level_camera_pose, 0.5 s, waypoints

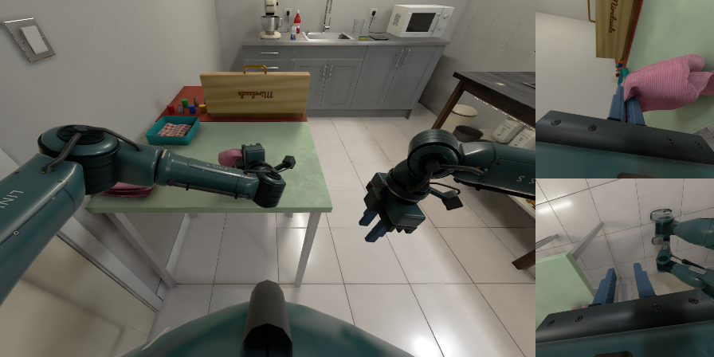R 223 396 259, -14 99 0, 0 0 -100, 30. L -66 359 486, -32 25 91, 0 96 -27, 5. Base. Head 0 43. Camera 1348, 0 68 73, 100 0 0
R556599315486599500500500400030 L483590372468525591500596473005 B500500500 E500500

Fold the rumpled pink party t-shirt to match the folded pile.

L482581376468526591500596473004
